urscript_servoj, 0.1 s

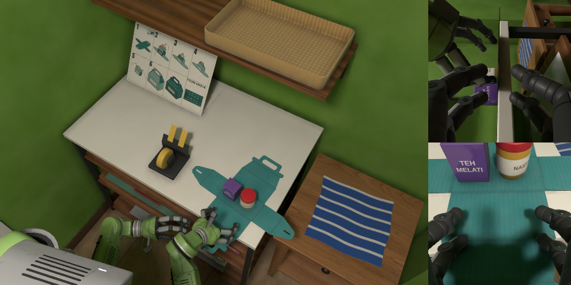R joints -41 -37 70 69 -15 -83 166, 520 -14 31, 76 -12 -64, -16 -99 0, 80, tips 19 -49 147, 18 48 147, -18 53 147, -18 -49 147. L joints 26 -27 35 68 124 -105 -71, 444 96 -1, 48 -88 0, 0 0 -100, 25, tips 18 20 147, 18 -21 147, -18 -21 147, -18 20 147. Torso joints 612. Base. Camera 78 -238 1232, 50 28 -82, 48 -87 -1
servoj([-0.7080, -0.6408, 1.2271, 1.1983, -0.2590, -1.4421, 2.9021]) # right
rq_move(93) # right
set_thumb([0.019, -0.049, 0.147]) # right
set_index([0.018, 0.048, 0.147]) # right
set_middle([-0.018, 0.053, 0.147]) # right
set_ring([-0.018, -0.049, 0.147]) # right
servoj([0.4509, -0.4796, 0.6168, 1.1929, 2.1630, -1.8371, -1.2311]) # left
rq_move(204) # left
set_thumb([0.018, 0.020, 0.147]) # left
set_index([0.018, -0.021, 0.147]) # left
set_middle([-0.018, -0.021, 0.147]) # left
set_ring([-0.018, 0.020, 0.147]) # left
set_torso([0.612])
set_base([0.000, 0.000, 0.0000])

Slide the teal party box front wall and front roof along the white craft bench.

servoj([-0.6671, -0.6701, 1.2869, 1.2536, -0.1937, -1.4710, 2.8302]) # right
rq_move(53) # right
set_thumb([0.019, -0.057, 0.147]) # right
set_index([0.018, 0.057, 0.147]) # right
set_middle([-0.018, 0.064, 0.146]) # right
set_ring([-0.018, -0.063, 0.145]) # right
servoj([0.3424, -0.4646, 0.6046, 1.1933, 2.1233, -1.6939, -1.2956]) # left
rq_move(224) # left
set_thumb([0.018, 0.014, 0.147]) # left
set_index([0.018, -0.016, 0.147]) # left
set_middle([-0.018, -0.016, 0.147]) # left
set_ring([-0.018, 0.014, 0.147]) # left
